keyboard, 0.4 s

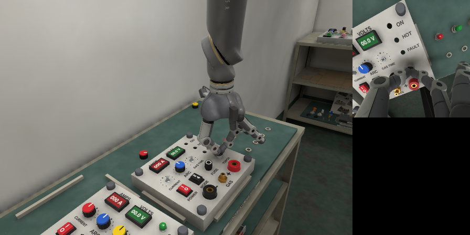R 105 408 564, 2 100 1, 92 -2 38, 0, tips 0 -12 175, 30 116 164, 0 6 176, -30 118 163. Base. Camera 501, -2 48 88, 100 5 0

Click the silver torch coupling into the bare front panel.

> d1 f4 w1
